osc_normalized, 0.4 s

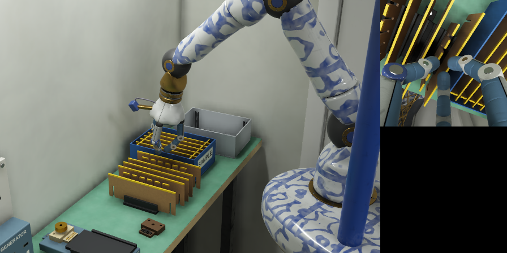R 499 203 121, 16 7 -98, 37 -93 0, 13, tips 0 -15 147, 13 7 147, -13 7 147. Base. Camera -520 1029 808, 67 -61 -43, -67 -74 2

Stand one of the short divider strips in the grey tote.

[-0.016, -0.004, -0.102, -0.004, 0.005, -0.003, 0.81, 0.000, 0.000, 0.000, 0.000, 0.000, 0.000, 0.000, 0.000, 0.000, 0.000, 0.000, 0.000]
